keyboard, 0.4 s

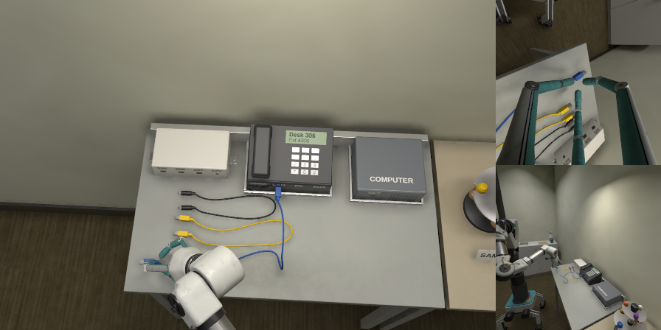R -220 1191 269, -53 81 25, -48 -53 70, 21, tips 0 -17 199, 14 8 199, -15 8 200. Base. Camera 1248, -1 92 40, 100 1 0

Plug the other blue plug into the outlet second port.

> a16 f23 s2 i1 e2 l1
